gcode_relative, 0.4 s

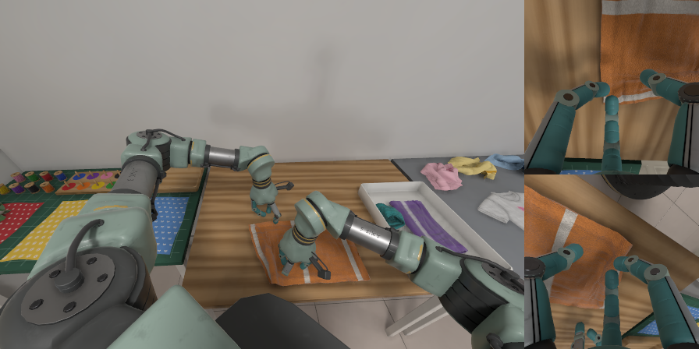R 359 163 871, -12 13 -98, -64 75 18, 31, tips 0 -47 146, 10 6 147, -10 6 147. L 480 326 871, 8 -9 -99, -27 -96 7, 31, tips 0 47 146, 10 -6 147, -10 -6 146. Base. Head 37 39. Camera 94 55 1440, 62 47 -63, 61 -80 0

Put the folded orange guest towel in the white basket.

T1 G91 G1 X16.6 Y-20.2 Z2.8 A-1.4 B-1.4 C0.0 S30.6
T2 G91 G1 X22.9 Y-26.7 Z1.8 A0.3 B1.9 C13.0 S31.0
